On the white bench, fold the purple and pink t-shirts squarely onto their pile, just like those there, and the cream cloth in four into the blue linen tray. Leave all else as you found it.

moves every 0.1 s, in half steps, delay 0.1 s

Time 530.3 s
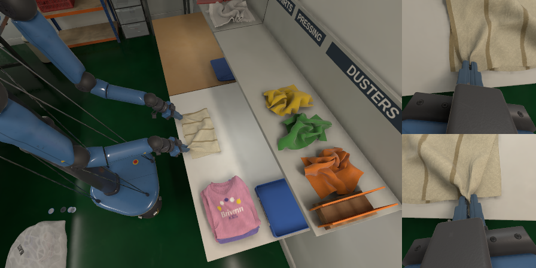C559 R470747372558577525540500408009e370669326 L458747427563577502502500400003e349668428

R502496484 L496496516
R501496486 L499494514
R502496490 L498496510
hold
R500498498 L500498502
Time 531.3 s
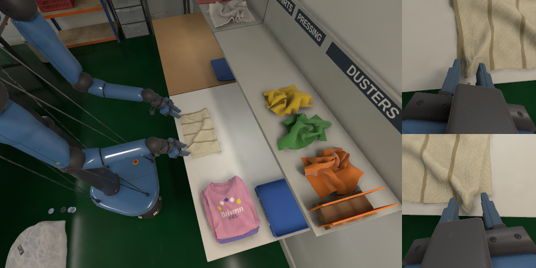C559 R469741368559577525540500408044e366669324 L456741430563577502502500400032e344669429

R479450495 L479452495
R484466496 L484466496
R492482498 L492482498
hold
hold
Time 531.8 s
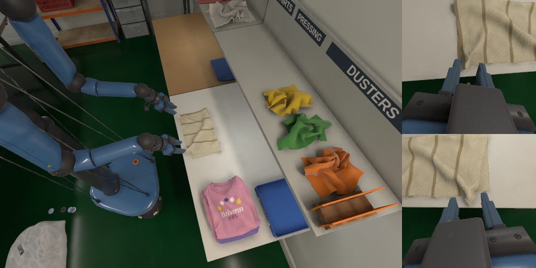C559 R465731367559577525540500408044e359668321 L451732429563577502502500400032e336669429

L502500500
R500500500
hold
R494500507500498502500 L497500503498496501500
R485500519497494505500 L494500509497490505500
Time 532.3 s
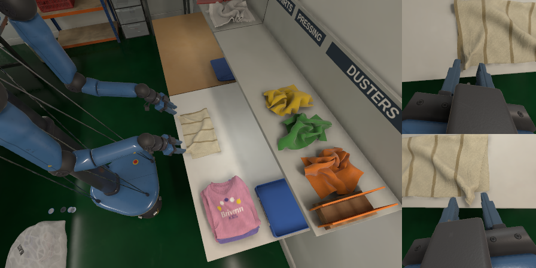C559 R465731367559577525540500408044e359668321 L452732429563577502502500400032e336669429

R475500533494490509500 L490498516494484509503
R464500545489484510500 L486498523491478512500
R456498551489482512500 L481500528490472516504
R453498554489482512500 L481500528490472516500
R455500555489480512500 L481500526490472516500
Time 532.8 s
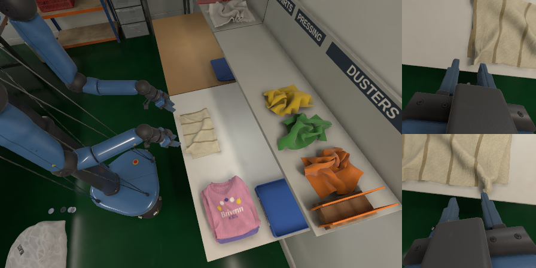C559 R456731379548584526551496414044e361668321 L448732435553584507523494403036e337669428

R455500555488480514500 L481498526489472518500
R455500555488482514500 L483498527490472516503
R455500555488482514500 L483500529490472516500
R454500552488480514500 L481500528489472518500
R455500555489480512500 L481500528489472518500
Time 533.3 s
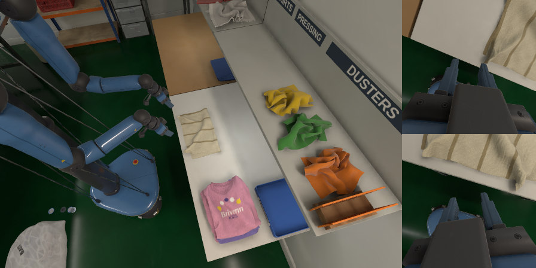C559 R443731394533592523567494426044e367669324 L443732443537592510549490414039e341669429

R455500555489482512500 L481500526490472516500
R453500554488482514500 L481498526490472516500
R455498555488482514503 L481498526490472516504
R456498553488480514500 L481500528490472516500
R456500553488480514500 L481500528490472516505
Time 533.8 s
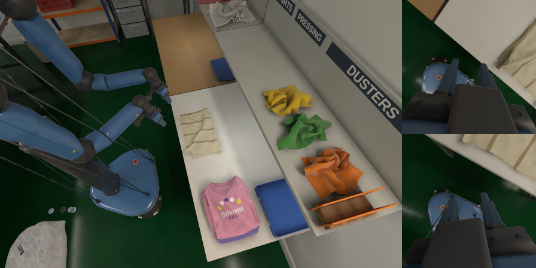C559 R431731410519597517579495439044e373668333 L437731450519598508572492431039e347668430

R455500555488482514500 L481500528489472518500
R456498551489482512503 L483498527490474516500
R459498548489484510500 L484498523490476514500
R468500539491486510500 L487500519493480513500
R476500529494490507500 L488500514496484509503
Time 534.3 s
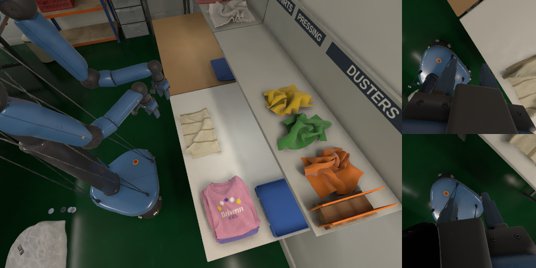C559 R420731424506600508589499454047e379665347 L433731458503600502588498452044e354667433

R485498517497494503500 L494498509497490505500
hold
hold
hold
R500500500
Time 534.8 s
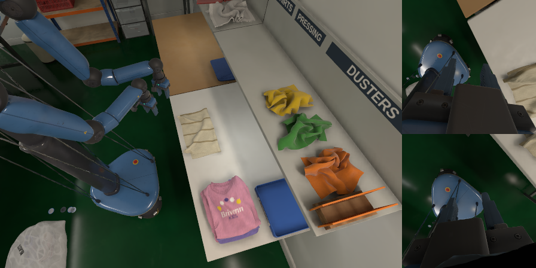C559 R417731427503600506591500458047e380663352 L432731459499600500591500458047e357667434

hold
B501503495
B503508485
B506513475
R500500502500500502500 B508518466
B510523457
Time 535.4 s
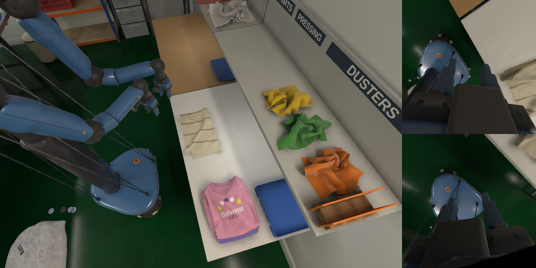C559 R419731426503600506589500455047e380663353 L435731458499600500589500455047e360667437

B512527448
B515531440
L500500500 B517534434
R502502500 B518536429
B518538425
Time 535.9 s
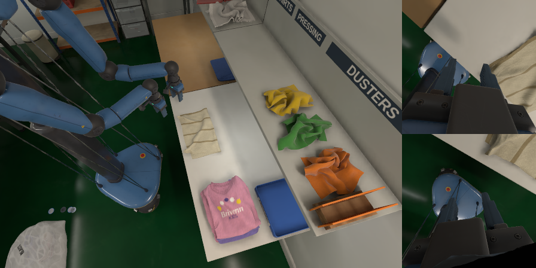C559 R433731424504600505577501436047e379663361 L456731452499600500577500436047e377667447

B519539423
B520539422
B520539423
B519539425
B518537428
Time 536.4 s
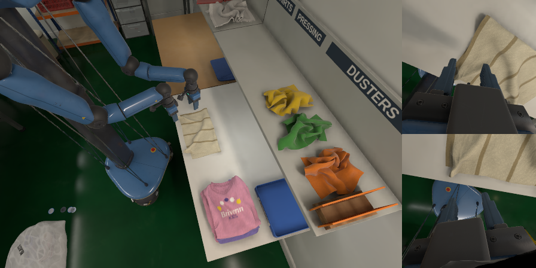C559 R451731416505600504555501417047e381663371 L481731436499600500555500416047e404667454

B516535431
B515532438
B513528445
B511524453
R499498498 B509519462
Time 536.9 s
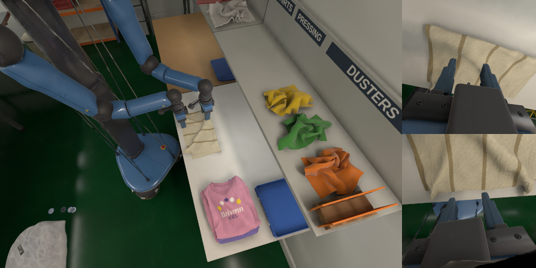C559 R464731405506600503532501405047e385663379 L498731417499600500532500405047e427667454

B507515471
B504510481
B501505492
hold
hold
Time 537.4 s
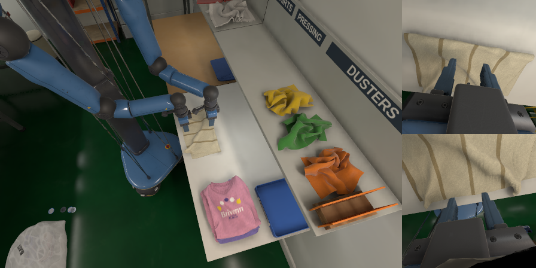C559 R468731400506600502523501403047e387663382 L503732409499600500523501403047e436667452

hold
hold
hold
R502510499 L502510499
R501520496 L501520496
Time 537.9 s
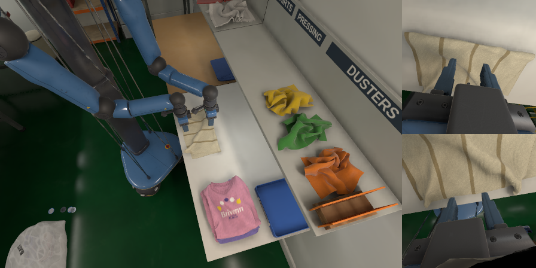C559 R468731400506600502523501403047e386663382 L502731409499600500523500403047e436667452

R500530492 L500530494
R502538492500498500500 L500538492500498498500
R501542494 L502542492
R503542497498500500500 L503542497
R502540499 L500540500
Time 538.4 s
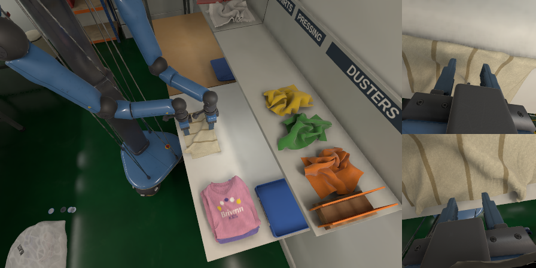C559 R468740398506600502524501403047e389662382 L503740407500600501524501403047e438666451

R500534500 L500536500
R498526501 L500526500
R500518500 L500516500
R500510500 L498508500
L500502500498498500497
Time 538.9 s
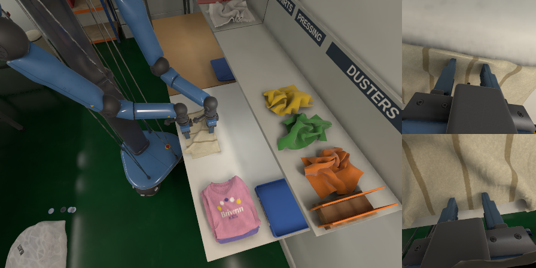C559 R468749398506600501524500403047e392661383 L503749407500600501524501403047e440666449

hold
L500500502500500500500
L498500500500500500509
L498500500
hold
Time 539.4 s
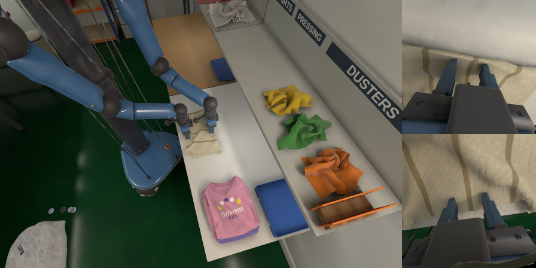C559 R469750398506600501524500403047e392661383 L503750407500600500524500403044e440666449

hold
hold
R500504500 L500502500
R500506500
R500506500
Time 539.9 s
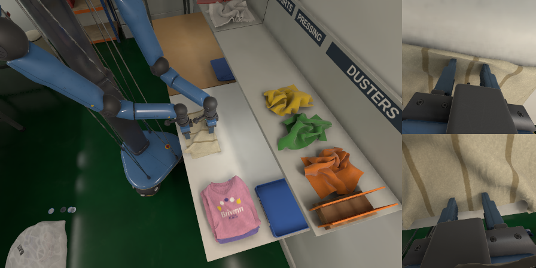C559 R468750398506600501524500403047e392661383 L503750407500600500524500403046e440666449

R500506500500500500492 L500502500500500500493
R500506500
L502502500
hold
L502504500
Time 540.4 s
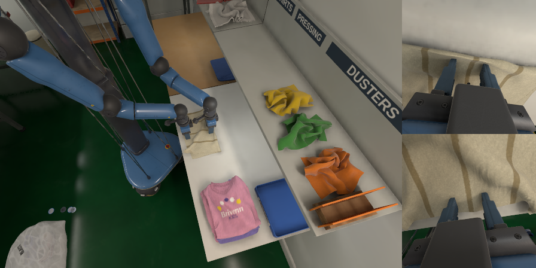C559 R468750398506600501524500403040e393660383 L502750407500600500524500403043e440666449

hold
R500504500500500500495 L500502500502500500495
hold
hold
R500506500 L500502500
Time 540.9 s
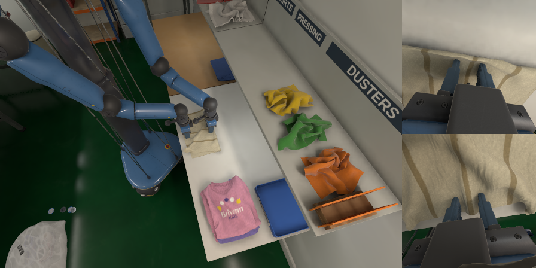C559 R469750398505600501524500403034e393660383 L503751407500600500524500403033e440666449

R498506500500500500493 L500502500500500500494
L500504500
hold
hold
R499504498500500500495 L502504500500500500494
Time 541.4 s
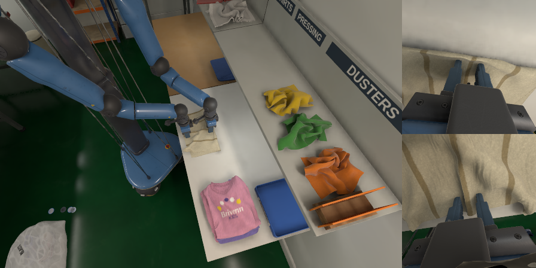C559 R469750398505600501524500403028e393660383 L503751407500600500524500403028e440666449

R498506500
R500506500 L500502500
hold
R498506500500500500494 L500504500500500500494
hold
hold
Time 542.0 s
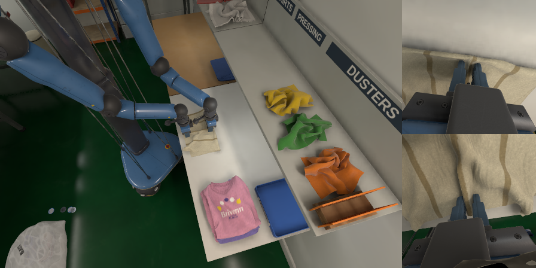C559 R469750398506600501524500403017e393660383 L503751407500600500524500403016e440666449

hold
R499506498500500500494 L500504500500500500494
hold
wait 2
R498506500500500500494 L500504500500500500495
R498506500500500500494 L500504500500500500495
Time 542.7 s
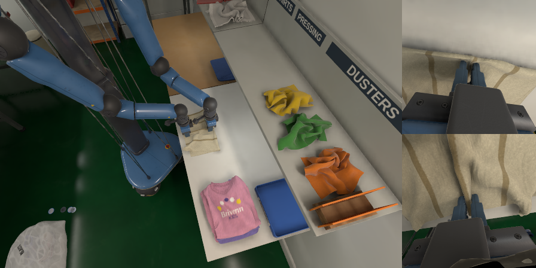C559 R469750398506600501524500403013e393661383 L503751407500600500524500403011e440666449

R498506500500500500495 L502504500500500500495
R498506500500500500495
R498506500500500500495
hold
hold
hold
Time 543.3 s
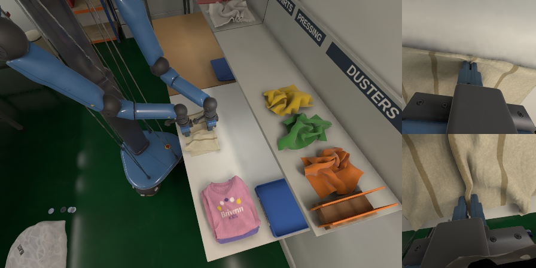C559 R469750398506600501524500403011e393661383 L503751407500600500524500403002e440666449

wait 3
R498508500
hold
hold
R498500500 L500496498
R498492500 L500488498
R500482500498500500500 L500478500498500500500
R498472500 L500470500
R498468501499500498500 L500466500496500499500
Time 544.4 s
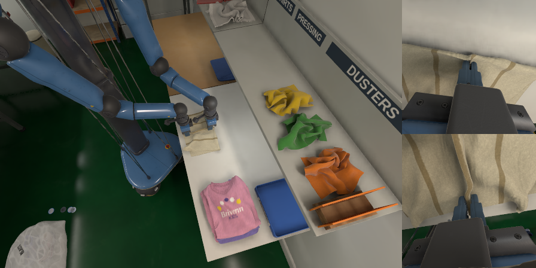C559 R469748398506600501524499403011e392661383 L503747407500600499524499403002e439666450

R498468501497500497500 L498468500
R498472500 L498472500498500500500
R500476498 L500474498
R502480499 L502480500498500500500
R500486500498500500500 L502486500
